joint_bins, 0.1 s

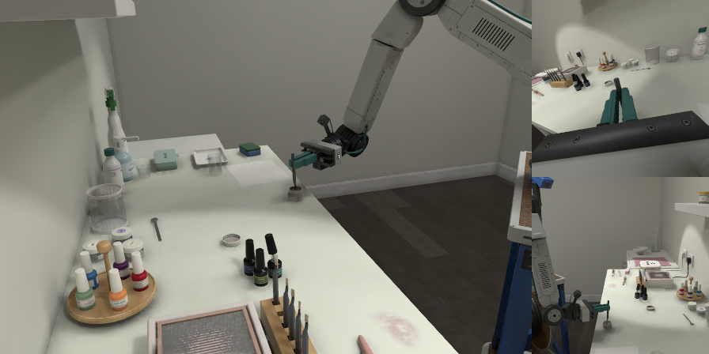R joints 4 52 109 103 81 19, 852 142 843, 33 94 -8, 94 -33 0, 7. Camera 358 1107 1222, 49 -80 -36, -86 -51 -3

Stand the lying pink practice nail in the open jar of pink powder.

128 131 127 129 130 127 0
